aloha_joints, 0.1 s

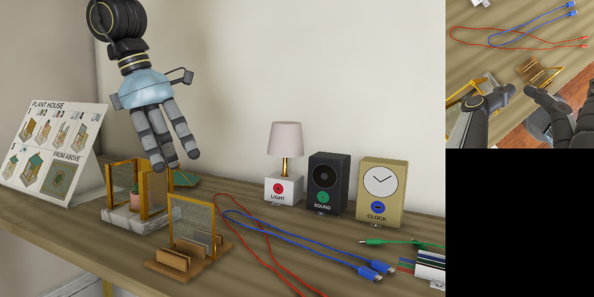R joints 10 57 7 115 88 -23 47, 636 -117 172, 11 -31 -95, -80 -59 10, 14, tips 0 -20 176, 30 125 157, 0 18 178, -30 125 157. Torso joints 809. Camera 66 -447 318, 92 35 -19, 36 -93 0
[0.167, 1.000, 0.125, 2.011, 1.540, -0.406, 0.817, 0.09, 0.000, -0.020, 0.176, 0.030, 0.125, 0.157, 0.000, 0.018, 0.178, -0.030, 0.125, 0.157, 0.809]

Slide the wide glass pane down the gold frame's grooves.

[0.192, 1.008, 0.134, 1.996, 1.654, -0.432, 0.837, 0.09, 0.000, -0.020, 0.176, 0.030, 0.125, 0.157, 0.000, 0.017, 0.178, -0.030, 0.125, 0.157, 0.809]
